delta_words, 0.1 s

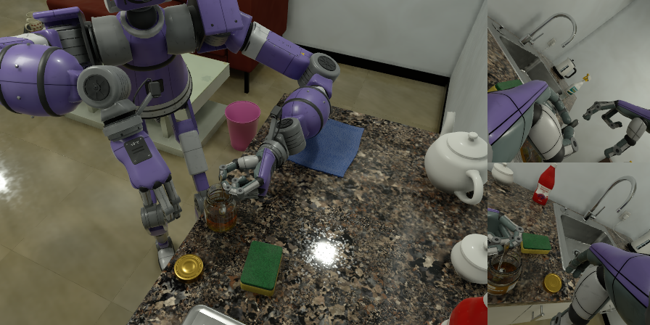R -157 551 452, 0 100 0, 57 0 -82, 73, tips 15 3 125, 24 91 126, 6 90 125, -10 40 66. L -53 572 508, -95 0 -30, -30 0 95, 0, tips 18 -35 107, 20 -56 108, 7 -44 67, -10 -42 59. Camera 694, 0 71 70, 100 1 0

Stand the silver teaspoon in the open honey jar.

R open 1t500500500i500500500m500500500r500500500 L open 7t500507500i499491500m500500502r500501502
